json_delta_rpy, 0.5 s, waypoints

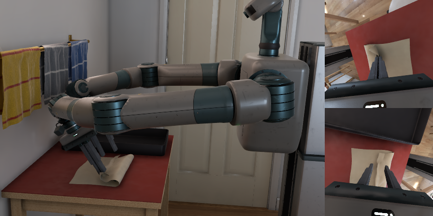R 607 -79 52, -45 1 -89, -89 0 45, 44. L 597 62 33, -53 0 -85, 85 0 -53, 2. Base. Camera 272 1220 539, 10 -97 -23, -99 -11 3

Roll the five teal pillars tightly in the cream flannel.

{"right": {"position": {"x": -27.6, "y": 22.1, "z": 15.0}, "rotation": {"roll": 8.1, "pitch": -14.0, "yaw": -3.6}, "grip": 0.62}, "left": {"position": {"x": -0.1, "y": 0.3, "z": 0.0}, "rotation": {"roll": 0.3, "pitch": -0.8, "yaw": -0.1}, "grip": 0.04}, "base": {"forward": 0.2, "left": -0.1, "turn_left": 0.0}}
